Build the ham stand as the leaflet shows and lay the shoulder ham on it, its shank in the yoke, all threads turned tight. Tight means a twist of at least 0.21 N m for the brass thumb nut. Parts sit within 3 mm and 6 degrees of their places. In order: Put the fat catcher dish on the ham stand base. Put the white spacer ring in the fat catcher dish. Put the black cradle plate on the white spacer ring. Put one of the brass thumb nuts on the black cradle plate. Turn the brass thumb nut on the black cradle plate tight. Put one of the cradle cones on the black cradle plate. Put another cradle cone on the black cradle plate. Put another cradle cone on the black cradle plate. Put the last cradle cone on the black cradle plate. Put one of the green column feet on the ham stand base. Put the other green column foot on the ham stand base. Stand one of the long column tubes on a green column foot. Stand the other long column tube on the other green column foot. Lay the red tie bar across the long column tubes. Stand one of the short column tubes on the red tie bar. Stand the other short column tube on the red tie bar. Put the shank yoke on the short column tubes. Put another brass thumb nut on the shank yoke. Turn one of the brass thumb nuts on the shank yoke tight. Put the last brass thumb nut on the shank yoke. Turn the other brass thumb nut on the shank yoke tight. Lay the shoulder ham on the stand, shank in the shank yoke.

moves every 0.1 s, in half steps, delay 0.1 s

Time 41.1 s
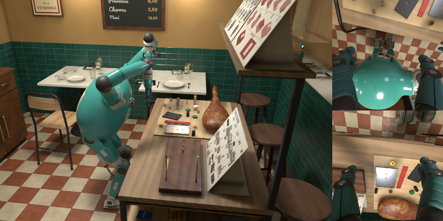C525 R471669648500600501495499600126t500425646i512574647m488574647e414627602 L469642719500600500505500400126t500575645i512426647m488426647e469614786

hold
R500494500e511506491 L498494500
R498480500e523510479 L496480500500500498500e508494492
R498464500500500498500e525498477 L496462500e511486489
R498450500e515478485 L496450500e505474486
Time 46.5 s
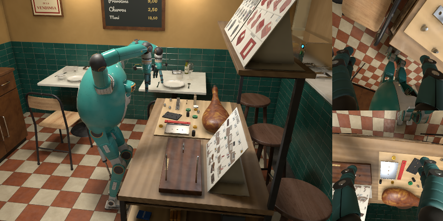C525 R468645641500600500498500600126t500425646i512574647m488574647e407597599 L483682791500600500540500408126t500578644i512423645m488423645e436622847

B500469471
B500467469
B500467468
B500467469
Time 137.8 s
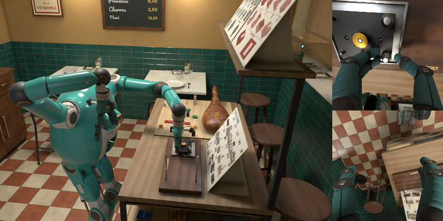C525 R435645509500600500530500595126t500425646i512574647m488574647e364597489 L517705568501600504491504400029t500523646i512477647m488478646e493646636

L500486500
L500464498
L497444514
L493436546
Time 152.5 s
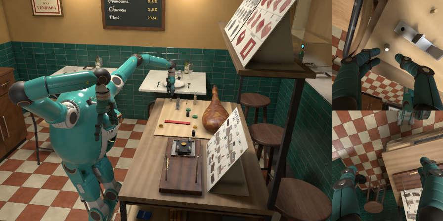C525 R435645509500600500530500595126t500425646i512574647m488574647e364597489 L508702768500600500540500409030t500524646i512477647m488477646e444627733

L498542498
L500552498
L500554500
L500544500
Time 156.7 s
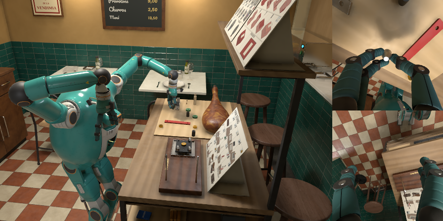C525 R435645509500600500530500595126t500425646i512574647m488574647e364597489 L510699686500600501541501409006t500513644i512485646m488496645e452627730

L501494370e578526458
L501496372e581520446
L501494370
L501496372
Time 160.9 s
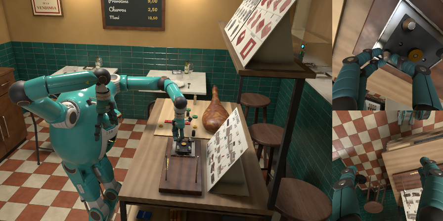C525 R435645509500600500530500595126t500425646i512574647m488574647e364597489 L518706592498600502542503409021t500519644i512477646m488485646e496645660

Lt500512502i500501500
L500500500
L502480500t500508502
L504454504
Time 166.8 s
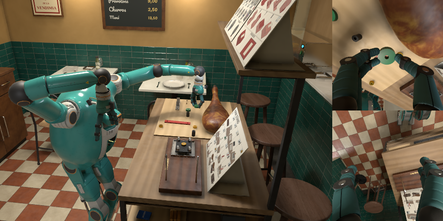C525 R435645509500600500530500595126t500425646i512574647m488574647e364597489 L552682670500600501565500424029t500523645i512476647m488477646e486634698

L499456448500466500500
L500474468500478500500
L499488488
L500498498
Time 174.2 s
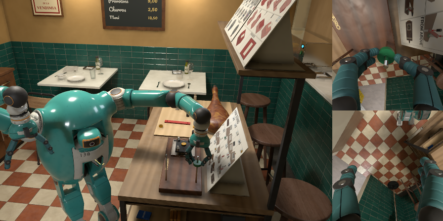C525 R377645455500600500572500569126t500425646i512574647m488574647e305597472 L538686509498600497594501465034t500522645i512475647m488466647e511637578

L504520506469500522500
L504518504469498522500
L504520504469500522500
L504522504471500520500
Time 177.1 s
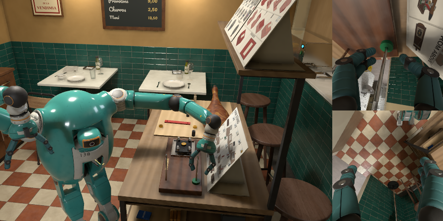C525 R377645455500600500572500569126t500425646i512574647m488574647e305597472 L543695516476591465592510463048t500533646i512468647m488468647e514648596

L526404535
L526406535
L520418545
L513438561504500498500
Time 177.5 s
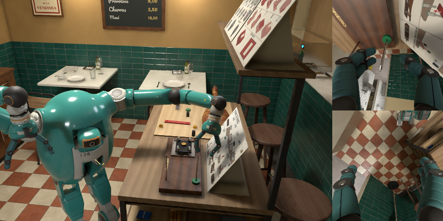C525 R377645455500600500572500569126t500425646i512574647m488574647e305597472 L548675524476591465593510464048t500533646i512468647m488468647e513639598

L502468582506502494500
L492498602508502492500
L488520614508502494500
L486528615510502495500
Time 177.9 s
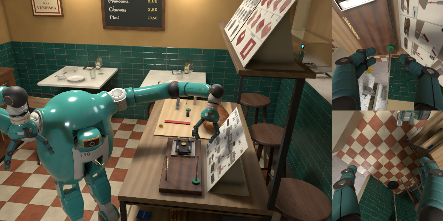C525 R377645455500600500572500569126t500425646i512574647m488574647e305597472 L547673545480593470593508463048t500533646i512468647m488468647e511635616

L484532613510502493500
L484536611510502493500
L486540605508502494500
L487542599508502494500
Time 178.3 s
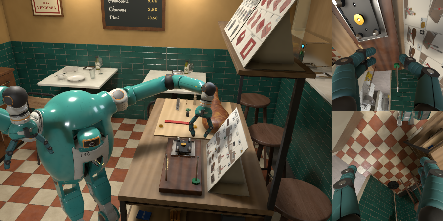C525 R377645455500600500572500569126t500425646i512574647m488574647e305597472 L543680569485596478592506462048t500533646i512468647m488468647e502630636

L489538584508500494500
L493530560506500496500
L496520536
hold
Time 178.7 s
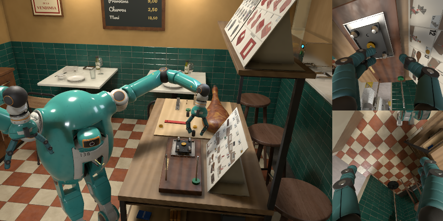C525 R377645455500600500572500569126t500425646i512574647m488574647e305597472 L541687583488598482592504462048t500533646i512468647m488468647e495625644

L500502502
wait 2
B500501501
B499502503
B497504505
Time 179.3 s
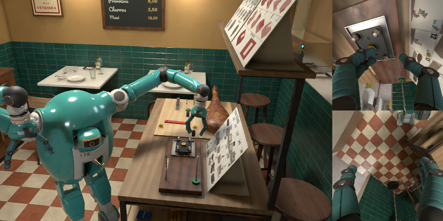C525 R377646455500600500572500569126t500425646i512574647m488574647e305597472 L541687583488598482593505462048t500533646i512468647m488468647e495625645

B496506508
B495507510
B495507511
B495508511
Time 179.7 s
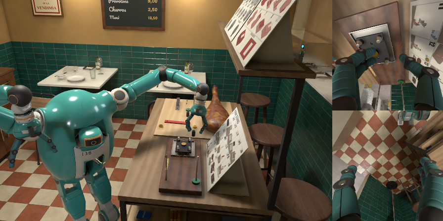C525 R381645459500600500570500571126t500425646i512574647m488574647e309597474 L541687590488598482593505465048t500533646i512468647m488468647e494625652

B496508510
B496506509
B497504506
B498503504
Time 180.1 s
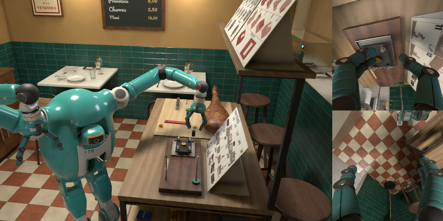C525 R385645462500600500568500573126t500425646i512574647m488574647e312597475 L542687598489598481594505467048t500533646i512468647m488468647e492625658

hold
hold
hold
B499501501
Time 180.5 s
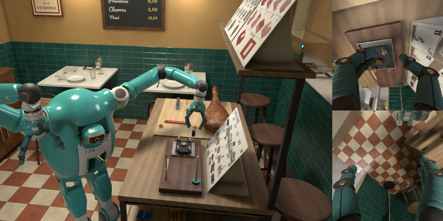C525 R385645462500600500568500574126t500425646i512574647m488574647e312597475 L541687599489598481595505468048t500533646i512468647m488468647e492625658

B499501502
B499502502
B499502503
B499502503
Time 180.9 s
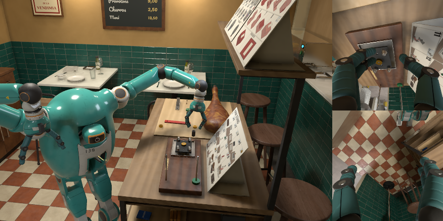C525 R386645463500600500567500574126t500425646i512574647m488574647e313597475 L541687601489598481595505468048t500533646i512468647m488468647e491625660

B498502503
B498503503
B498503504
B498503505
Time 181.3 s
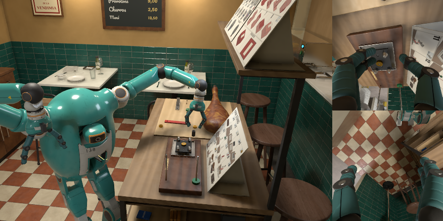C525 R387645464500600500567500575126t500425646i512574647m488574647e314597476 L541687604489598481595505469048t500533646i512468647m488468647e491625662

B498503505
B498504505
B498504505
B498504505
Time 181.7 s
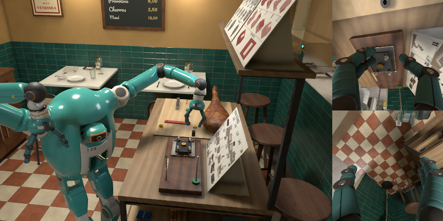C525 R389646466500600500566500576126t500425646i512574647m488574647e316597477 L541687608489598481595505471048t500533646i512468647m488468647e490625666

B497504505
B497504506
B497504506
B497504506
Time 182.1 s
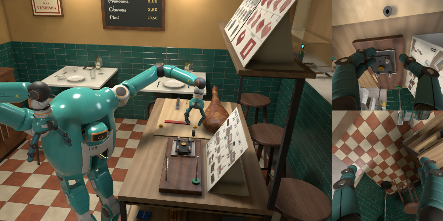C525 R391645468500600500564500577126t500425646i512574647m488574647e318597477 L541687612490598481596505472048t500533646i512468647m488468647e488625670

B497505506
B497505507
B497505507
B497504507
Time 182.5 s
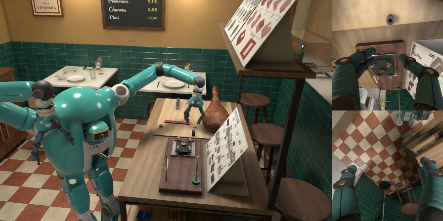C525 R394645471500600500563500578126t500425646i512574647m488574647e320597479 L540687618490598481596505474048t500533646i512468647m488468647e487625674

B497504506
B497504506
B497505506
B497505506
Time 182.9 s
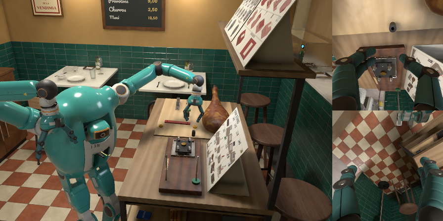C525 R396646473500600500561500579126t500425646i512574647m488574647e322597480 L540687623490598480597505476048t500533646i512468647m488468647e485625678

B498505506
B498504506
B497504506
B497504506
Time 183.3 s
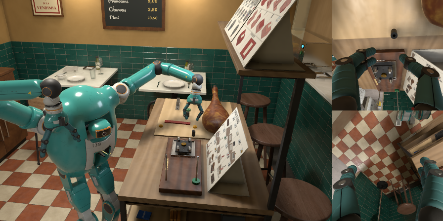C525 R399645476500600500560500580126t500425646i512574647m488574647e325597481 L539687628491598480597505478048t500533646i512468647m488468647e484625682

B497504506
B498504505
B498503504
B498503504
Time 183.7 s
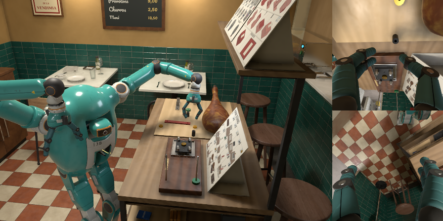C525 R400645478500600500559500581126t500425646i512574647m488574647e326597482 L539687633491598480598505479048t500533646i512468647m488468647e483625685

B498503504
B498503504
B498502504
B499502503
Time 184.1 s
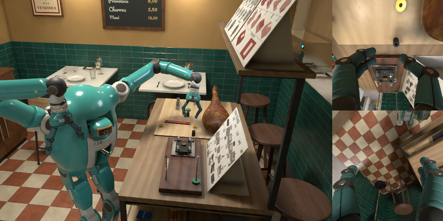C525 R402645480500600500558500582126t500425646i512574647m488574647e328597482 L538687636491598480598505480048t500533646i512468647m488468647e481625688

B499502503
hold
B499501502
B499501502
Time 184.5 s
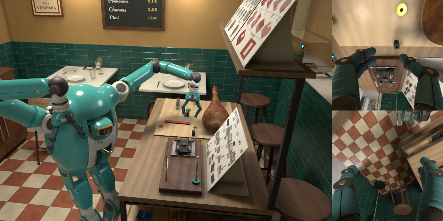C525 R403645480500600500557500582126t500425646i512574647m488574647e328597483 L538687638491598480598505481048t500533646i512468647m488468647e481625689

hold
hold
B499502502
B495508510
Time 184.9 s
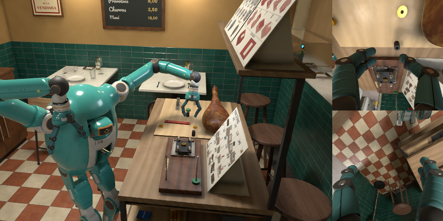C525 R403645481500600500557500582126t500425646i512574647m488574647e329597483 L538687639492598480598505482048t500533646i512468647m488468647e480625690

B490516522
B486522530
B485522531
B488517524
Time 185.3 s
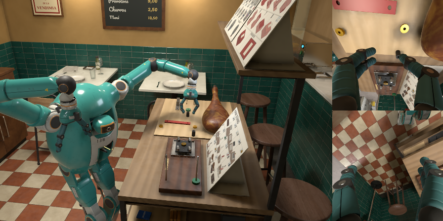C525 R410645491500600500551500586126t500425646i512574647m488574647e337597488 L534687657493598479599505488048t500533646i512468647m488468647e472625707

B495508512
hold
hold
hold
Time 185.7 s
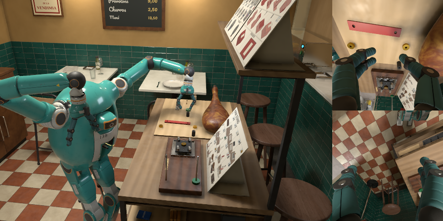C525 R414646495500600500548500588126t500425646i512574647m488574647e340597490 L532687666494598479600505491048t500533646i512468647m488468647e470625711

hold
hold
hold
hold
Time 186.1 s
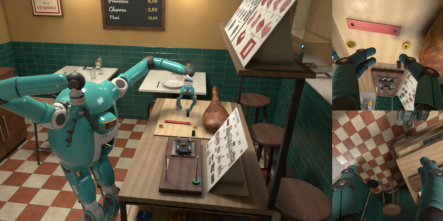C525 R413645495500600500548500588126t500425646i512574647m488574647e340597490 L532687666494598479600505491048t500533646i512468647m488468647e470625711

hold
hold
L503502524502500498500
L509504551506500498500
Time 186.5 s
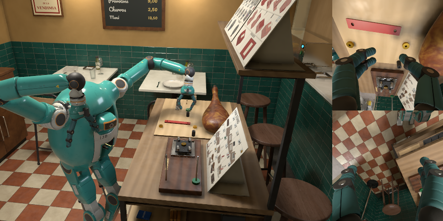C525 R414645495500600500548500588126t500425646i512574647m488574647e340597490 L532687666494598479600505491048t500533646i512468647m488468647e469625711

L514510581508500498500
L517518599510502497500
L518526611512502495500
L520532615512502495500
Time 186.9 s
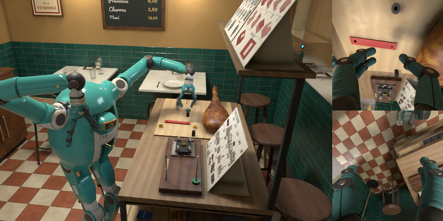C525 R414645495500600500548500588126t500425646i512574647m488574647e340597490 L535690684496599486600503491048t500533646i512468647m488468647e467623712

L520538615512502497500
L518540613512502497500
L518544607512500495500
L515544597512500495500
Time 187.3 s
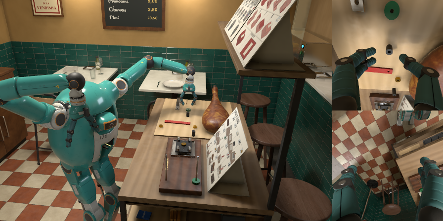C525 R414645495500600500548500588126t500425646i512574647m488574647e340597490 L539698709498600494599501489048t500533646i512468647m488468647e468626712

L512536575510500497500
L507526548506500498500
L505514524504500498500
L502506508
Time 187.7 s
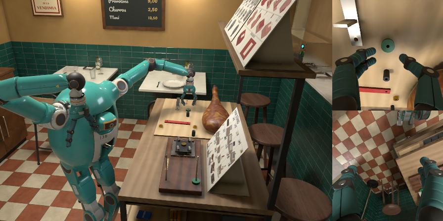C525 R414645495500600500548500588126t500425646i512574647m488574647e340597490 L541705724500600499599500490048t500533646i512468647m488468647e470630712

hold
hold
L500514496t500499500i500501500m500501500
L502530496
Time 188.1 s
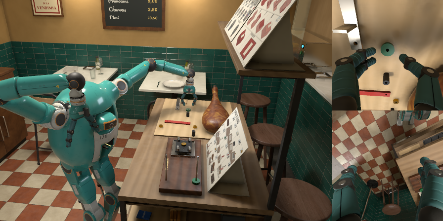C525 R414645495500600500548500588126t500425646i512574647m488574647e340597490 L541706724500600500599500489048t500533646i512468647m488468647e470630712

L502542496
L502542496
L500534496
L500522500
